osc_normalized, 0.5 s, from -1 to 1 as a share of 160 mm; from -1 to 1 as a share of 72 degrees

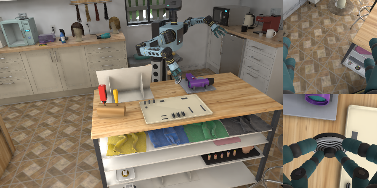R 287 -546 156, 34 25 -91, 70 -72 6, 30, tips 18 -23 109, 19 23 109, -19 17 136, -19 -17 136. L 463 276 316, 75 -25 -61, -32 -95 0, 112, tips 19 66 131, 19 -66 131, -19 -66 131, -19 66 131. Base. Camera 764 -1975 793, -44 77 -46, 88 47 -6

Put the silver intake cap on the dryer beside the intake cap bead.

[0.244, 0.645, 0.285, 0.304, -0.190, -0.104, 0.46, 0.000, 0.000, 0.000, 0.000, 0.000, 0.000, 0.000, 0.000, 0.000, 0.000, 0.000, 0.000, -0.001, 0.002, 0.000, 0.000, 0.000, 0.000, -1.00, 0.000, 0.000, 0.000, 0.000, 0.000, 0.000, 0.000, 0.000, 0.000, 0.000, 0.000, 0.000, 0.000, 0.000, 0.000]
